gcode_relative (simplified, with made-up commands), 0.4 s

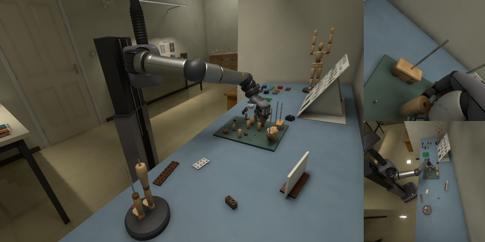R 634 -114 780, 4 3 -100, 62 -79 0, 12, tips 13 21 105, 13 54 106, 6 37 59, -9 34 53. Base. Camera 432 -922 1143, -22 89 -40, 98 19 -12

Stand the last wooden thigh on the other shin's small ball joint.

G91 G1 X0.0 Y0.3 Z16.5 A0.0 B0.0 C0.0 S0.0
M100 (thumb) -0.8 -1.0 0.5
M100 (middle) 0.1 0.1 -3.1
M100 (ring) 0.0 0.1 -2.9
